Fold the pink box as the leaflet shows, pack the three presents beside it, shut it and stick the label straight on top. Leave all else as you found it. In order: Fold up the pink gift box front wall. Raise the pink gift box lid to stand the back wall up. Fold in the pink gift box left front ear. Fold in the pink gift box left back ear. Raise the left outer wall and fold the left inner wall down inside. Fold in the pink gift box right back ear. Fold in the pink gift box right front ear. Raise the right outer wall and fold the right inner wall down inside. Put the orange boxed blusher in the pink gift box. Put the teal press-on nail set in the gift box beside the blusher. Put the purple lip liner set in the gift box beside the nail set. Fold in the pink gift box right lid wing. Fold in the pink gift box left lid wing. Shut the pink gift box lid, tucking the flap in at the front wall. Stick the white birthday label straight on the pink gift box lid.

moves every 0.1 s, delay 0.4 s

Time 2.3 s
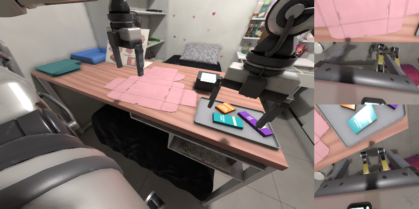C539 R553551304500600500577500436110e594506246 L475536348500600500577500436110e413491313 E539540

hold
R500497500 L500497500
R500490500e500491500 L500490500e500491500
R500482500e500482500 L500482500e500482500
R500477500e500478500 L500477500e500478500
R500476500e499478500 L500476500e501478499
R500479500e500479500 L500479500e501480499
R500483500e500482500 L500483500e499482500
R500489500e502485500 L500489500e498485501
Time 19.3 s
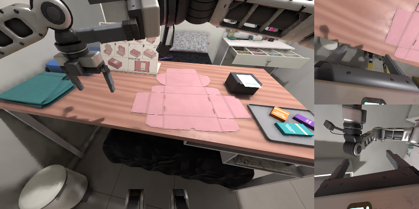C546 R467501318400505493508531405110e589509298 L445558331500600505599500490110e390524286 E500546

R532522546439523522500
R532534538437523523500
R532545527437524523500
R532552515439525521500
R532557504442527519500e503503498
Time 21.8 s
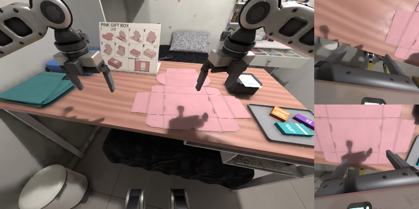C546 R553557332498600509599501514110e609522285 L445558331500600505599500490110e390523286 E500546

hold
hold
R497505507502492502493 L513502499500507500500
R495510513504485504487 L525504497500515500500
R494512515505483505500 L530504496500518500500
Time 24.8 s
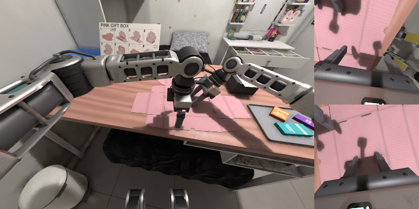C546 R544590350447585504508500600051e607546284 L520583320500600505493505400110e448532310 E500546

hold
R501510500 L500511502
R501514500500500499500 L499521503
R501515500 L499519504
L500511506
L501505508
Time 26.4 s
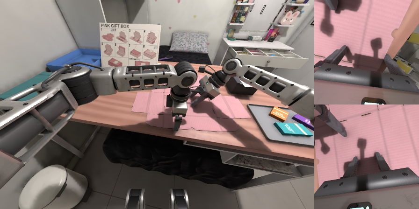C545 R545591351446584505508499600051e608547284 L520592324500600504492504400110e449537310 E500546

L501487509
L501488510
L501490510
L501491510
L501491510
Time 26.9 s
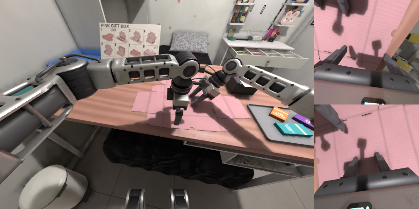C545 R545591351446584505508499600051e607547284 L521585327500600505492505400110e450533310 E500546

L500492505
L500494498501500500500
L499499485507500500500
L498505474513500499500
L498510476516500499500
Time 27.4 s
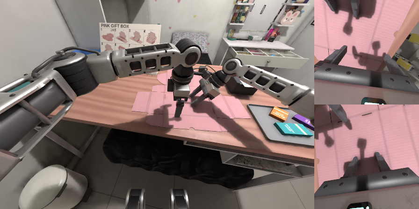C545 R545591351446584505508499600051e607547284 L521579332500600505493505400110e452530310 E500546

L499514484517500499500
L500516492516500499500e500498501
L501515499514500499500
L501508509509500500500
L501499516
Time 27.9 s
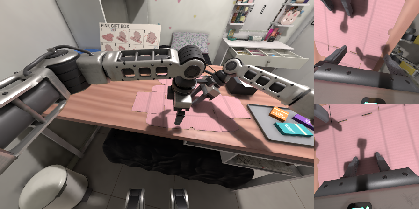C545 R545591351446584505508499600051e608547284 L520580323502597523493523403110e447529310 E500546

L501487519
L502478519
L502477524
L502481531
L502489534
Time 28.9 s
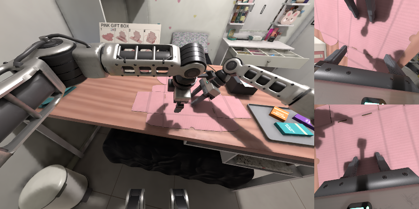C545 R545591351446584505508499600051e608546284 L522573338503591542493542410110e448523310 E500546

L500496490
L499493480500500500470e494492500
L499504476
L498518475499500500460
L498524475498500500470
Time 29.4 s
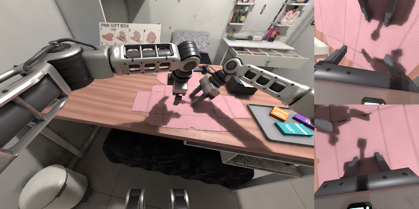C545 R545591351446584505508499600051e608546284 L522576348503591542493542410110e450525310 E500546

L498525476499500500465
L499525476499500500500
L499524477
L500514486
hold
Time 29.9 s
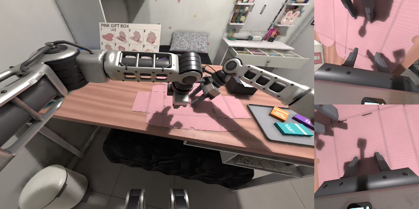C545 R545591351446584505508499600051e608547284 L521580335503591542493542409050e448527310 E500546

hold
L500501502499500500480
hold
hold
hold
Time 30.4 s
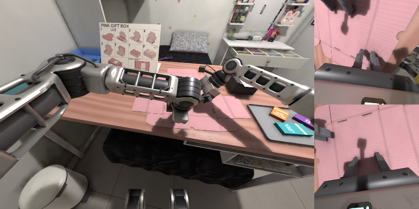C545 R545591351446584505508499600051e607547284 L521589326503591541493541409020e448532310 E500546

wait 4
L501502502
hold
hold
hold
R499510497 L495487491499500500510
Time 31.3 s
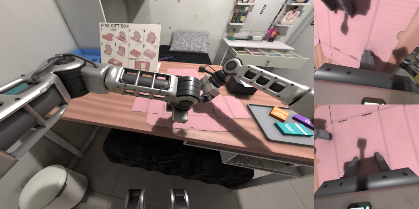C545 R545591351446584505508499600051e607547284 L521589326503591540493541409000e447532310 E500546

R499506496 L489475479499501500540
R495505490 L485479471499501500540e488486501
R490505483e503500497 L484490465498501501540e491491500
R488506480e507499493 L485498462498500501540
R488506480 L486503464498500500534
R489506479 L491503479
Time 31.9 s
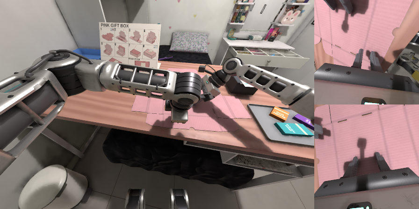C546 R544591350446584505508500600051e608546283 L518583320504592540492540409047e444528310 E500546

R488506479 L497501494
R488506479 L500501500
R489506481
R492506487
hold
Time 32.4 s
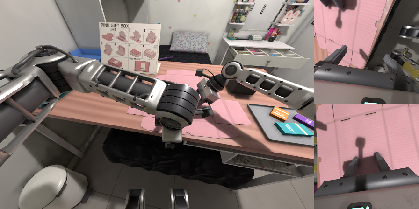C546 R539591341447585505508499600051e611546280 L511582304504593538492538408110e441528310 E500546

R499506497
hold
hold
hold
L500500499
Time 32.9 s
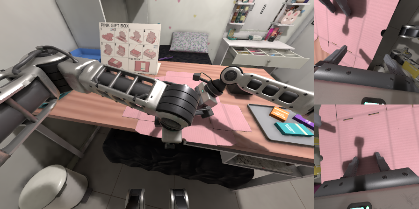C546 R535591335447584505508499600051e612546278 L511582304503593537492537408110e442528310 E500546

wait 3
R499510498 L499518512503504500500
R499515498 L498533524505507500500
L498527525504505500500
L501512520
L502498513
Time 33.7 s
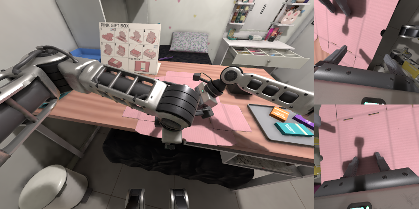C546 R535591335446584505508499600051e612546279 L511585306504592539489539409110e441529310 E500546

L501488506
L500481504
L500478504
L501475508
L503472516e497483500
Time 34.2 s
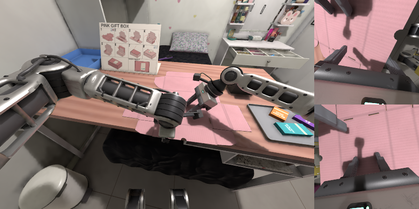C545 R535591335446584505508499600051e612546279 L511591314506591541485542410110e438532310 E500546

L504474525e499482499
L505479532
L506487537
R499516497 L505495538
L505504535
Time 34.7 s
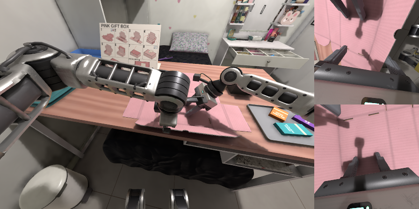C545 R535591335446584505508499600051e612546279 L512577320506591542485542410110e437524310 E500546

L504510529
L502508518
L501504508
L499497493
L497493481501500499470
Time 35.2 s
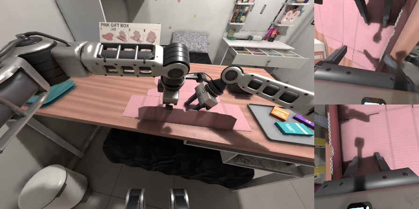C545 R535590335446584505508499600051e612546279 L514574335506591541485541410110e438523310 E500546

L496504476
L497517476499499500460
L497524476499499501470
L496526476499500501462e501510501
L496527475e500509500
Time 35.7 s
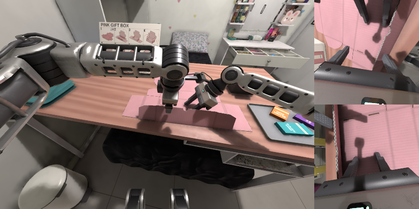C545 R535590335446584505508499600051e612546279 L514574332507591542485542411084e438523310 E500546

L496526477e501512500
L497530481496500501477e502515500
R500502502499500500500 L501502503499500500500
R500502502 L503495522
hold
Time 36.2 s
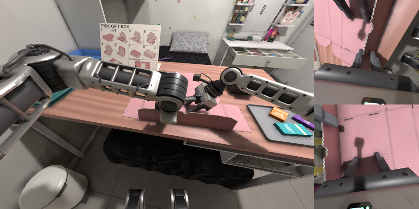C545 R535592336446584505508499600051e612546279 L512582320507589544487545412023e437527310 E500546

L502492517502499499500
L502492518502499499500
hold
hold
L501497504503497498519
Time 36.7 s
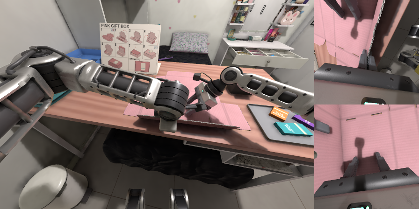C545 R535591336446584505508499600050e612546279 L511583316507590543485543411003e438527310 E500546

hold
hold
hold
L500505502
L500516508499500500500
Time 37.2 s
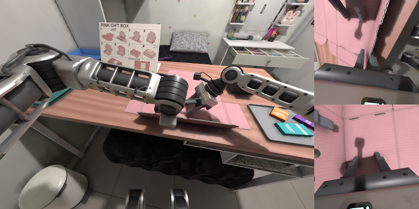C546 R535591335446584504508500600051e612546278 L512582319508590544486545412022e437527310 E500546

L500521510498501500500
L500513506
hold
hold
L500501500499500500492
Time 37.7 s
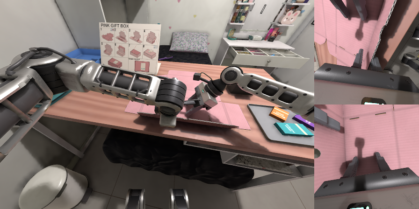C546 R535591335446584504508500600051e612546278 L512587321508590543486544411022e437529310 E500546

hold
hold
hold
L500500501501500500486
hold
hold
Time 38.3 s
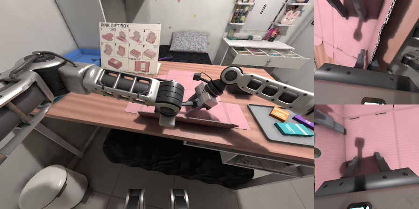C546 R535591335446584504508500600051e612546278 L512589322508590542486543411014e437530310 E500546

hold
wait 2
R500485499
R501469499499501500500 L500498502500499498500
R503465502496506503500 L498497499499500497500
R506469504491510507500 L496495498499501495500
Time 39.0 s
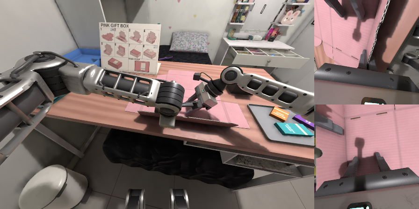C546 R535591335446584505508500600051e612546278 L512589322508590542484543411003e437530310 E500546

R507471505489512508500 L495494498499501494500
R507471505489512508500 L494494499499501494500
R508472505489513508500e504490497 L493495499499502494500
R508473505488513508500 L492496498499502494500
R508473506488512508500 L492495498499502494500
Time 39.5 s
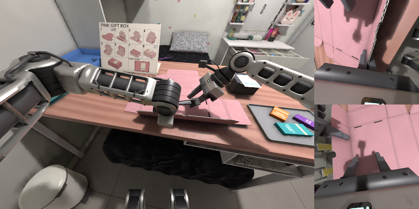C546 R537576336441580503518510598051e614542278 L511587322513590542487543411003e431530309 E500546

R510474507489512508500 L492495498498502494500
R514476509489513508500 L492495498498502494500
R517479510489513508500 L492496498499502495500
R519483512489512508500 L493495499499502495500
R521487513489512508503 L493495499498503495500
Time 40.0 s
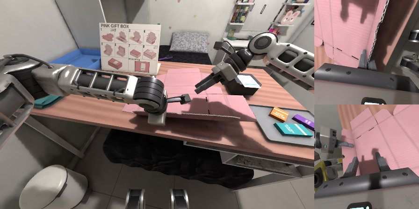C546 R541562339431572502535532588051e615539277 L507585321523589540487543411003e423531307 E500546

R523491514489513508500 L492495499498503494500
R524494515489513508500 L492495498498502494500
R524496515488512508500 L493495498498502495500
R524496515488512508500 L493496498498502495500
R524496515489513508500 L492497498499502495500
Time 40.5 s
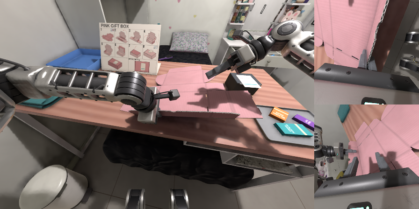C546 R551551344421561506548555568052e616537275 L503582320532587536487542410003e413532303 E500546

R524496515489513508503e501496499 L491497498499502496500
R524496516489513508500 L490499498499503497500
R525497516489513508500 L490500498499503498500
R524501515489512508500 L490501498499503499500
R523506515489512508500 L490501498499503499500
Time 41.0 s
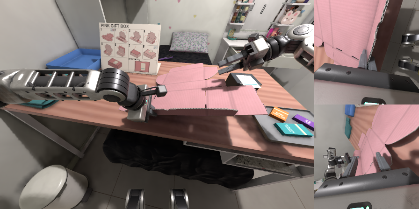C546 R564549353414550514551576542054e617537275 L498579319542585533486541410003e403532298 E500546

R518514513489513507500
R513521509489513507503
R508526506489513508500 L500501499
R504526504489512508500
R501516501493507504500
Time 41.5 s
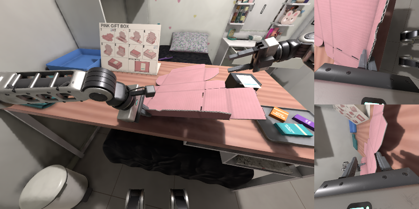C546 R578549361412540525544589512057e616537277 L493579318545584529481541411003e396532293 E500546

R500505500498502501500
hold
hold
hold
hold
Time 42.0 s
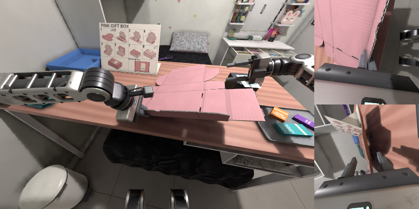C546 R582560364413534536532594487060e617542273 L492579318545584529481541411003e396532292 E500546

hold
R484506507500500500496
R468512514499500500492
R462514516
R464513515499500500497e488505514
R467513514e488504514
R470511513500500500496e487506513
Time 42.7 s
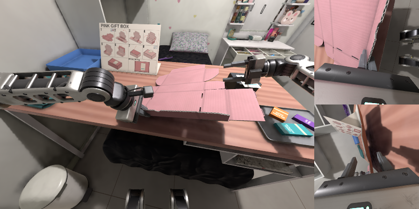C546 R577562366413534536532594487052e616543274 L492579318545584529481541411003e396532292 E500546

R477509510499500500500e489504510
R485506507
R494503503
R498501501
hold
